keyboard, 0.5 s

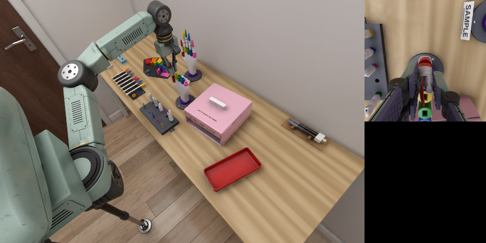R -128 538 718, 0 100 0, 79 0 62, 17. Base. Camera 1495, -12 79 60, 99 15 0

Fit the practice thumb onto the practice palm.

> f13 x17
